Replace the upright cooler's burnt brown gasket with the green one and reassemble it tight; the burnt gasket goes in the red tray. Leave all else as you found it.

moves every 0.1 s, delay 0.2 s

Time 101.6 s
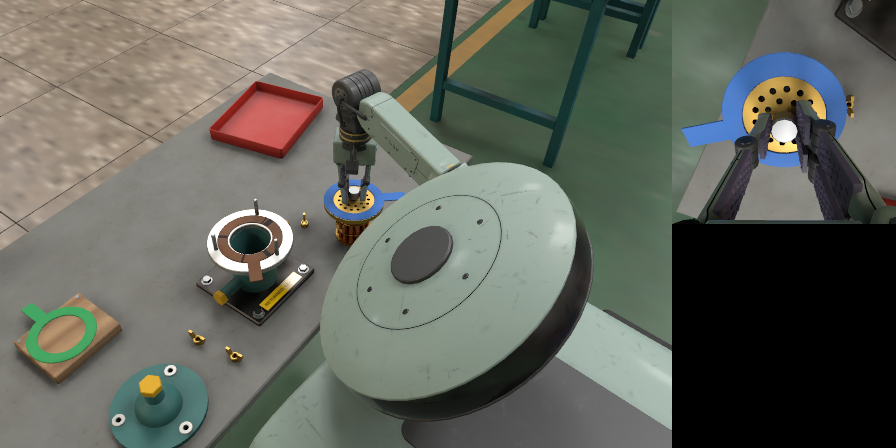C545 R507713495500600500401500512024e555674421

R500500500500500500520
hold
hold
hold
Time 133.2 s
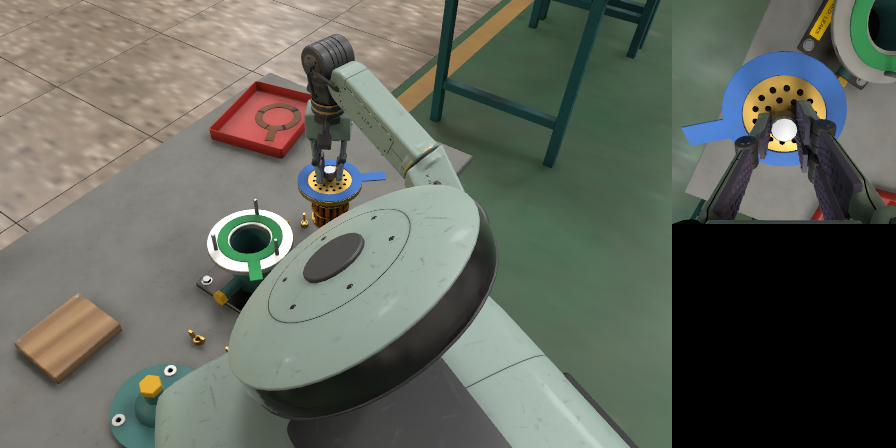C545 R490685483500600500401500511024e541662418

R480477486e490487498
R479485486e493491498
R473492483e493494500
R466496480e492495501
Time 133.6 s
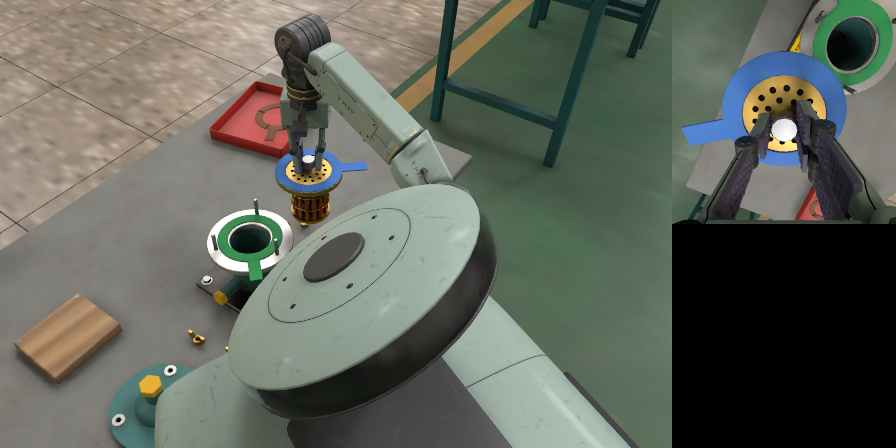C545 R482678478500600500401500512024e536656417

R460498477e488494504
R459498478e486493504
R463497481e485493504
R469497484e487495504
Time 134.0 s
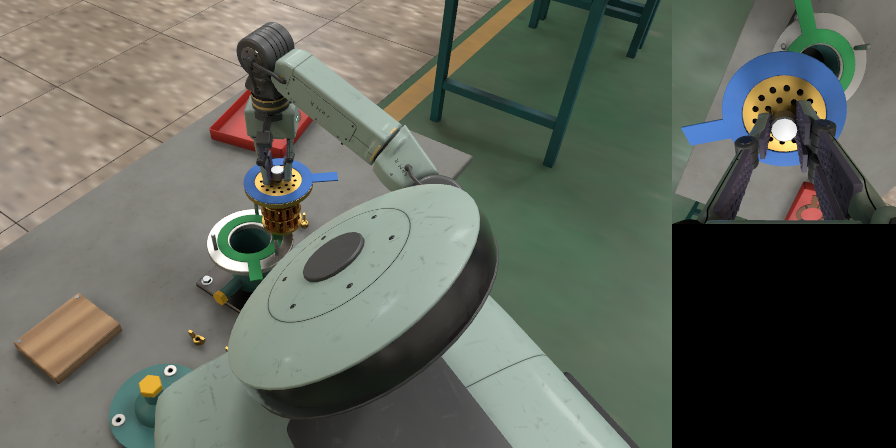C545 R463679468500600500401500512024e531654419

R479497489e490496503
R486497493e493497501
R493496496e496498500
Re499499500
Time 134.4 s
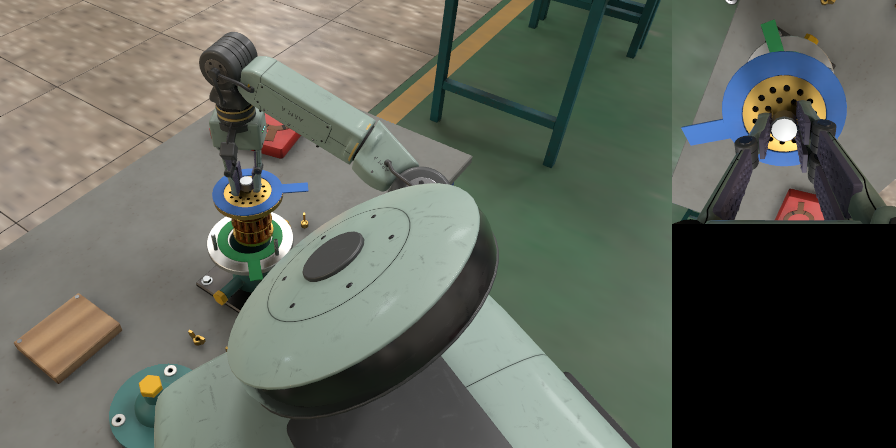C545 R455679464500600500401500512024e527652421

hold
hold
hold
R500506500
R500516499500501500500
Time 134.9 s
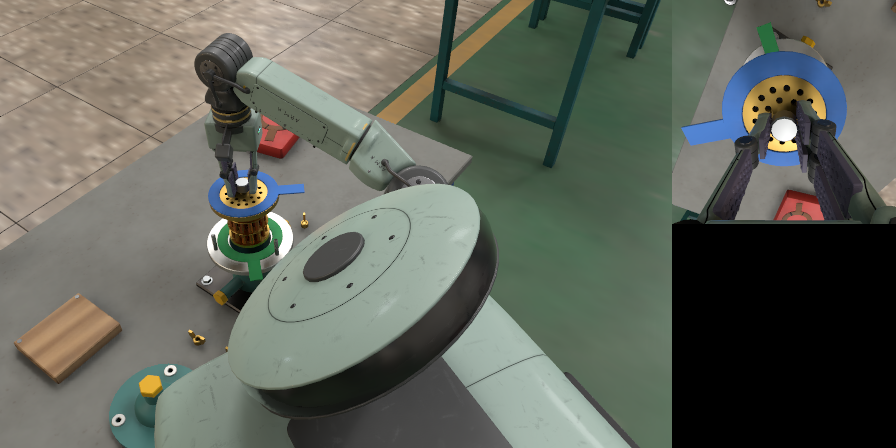C545 R455679464500600500401500512024e526652421

R501521499
R501520500
R500520500
R500521499
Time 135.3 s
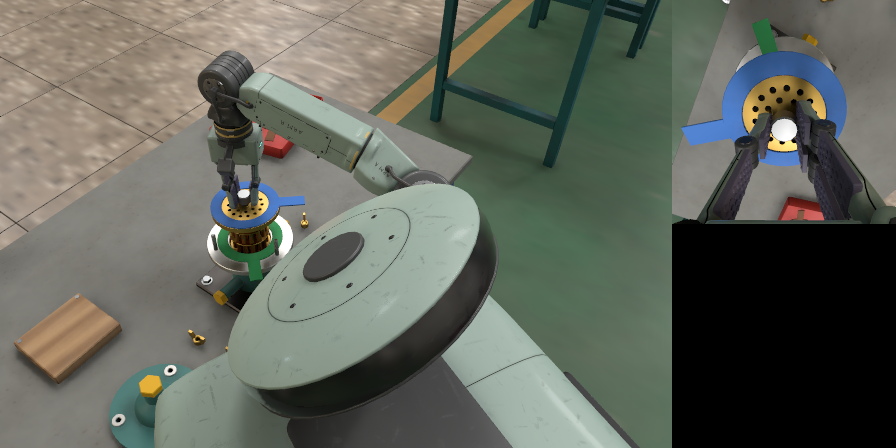C545 R455690464500600500401500513024e529656422

R500521499
R501521499e506509501
R500517499e505506500
R500514500e504506501
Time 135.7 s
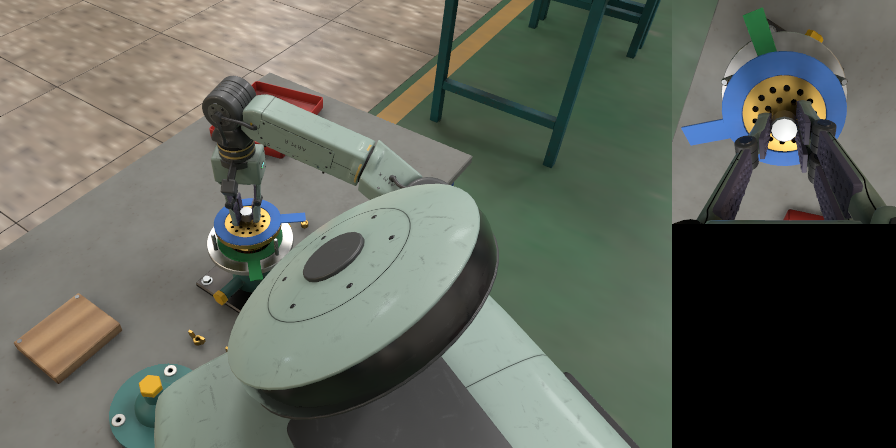C545 R454700464500600500401500512024e532661423

R500508500e502504501
R500504499e502503500
R500500499e501501500
Re500499500
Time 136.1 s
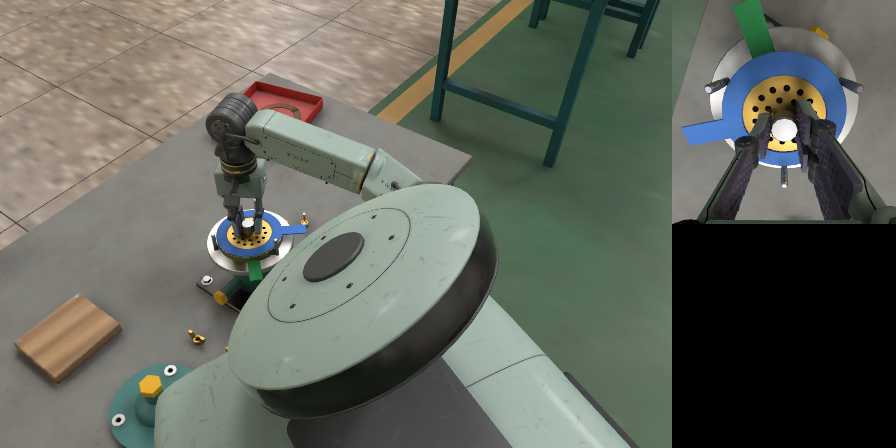C545 R454706463500600500401500513024e533664424

hold
hold
R500502500500500500520
hold
hold
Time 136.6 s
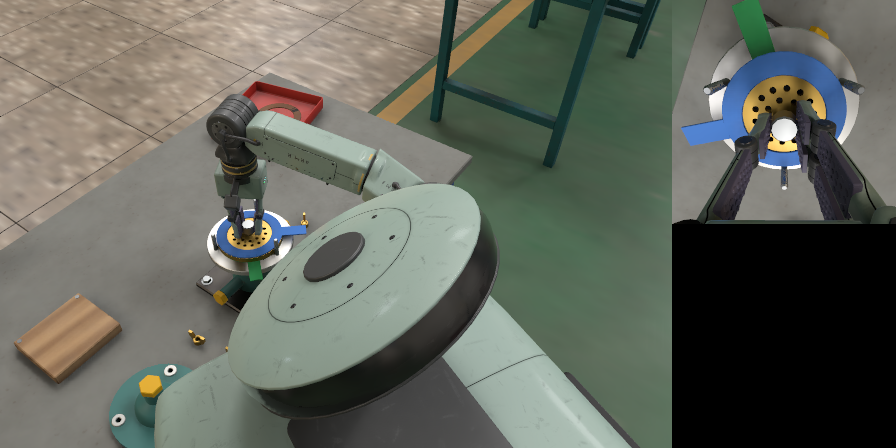C545 R454706463500600500401500513024e534664424

hold
hold
hold
hold
hold
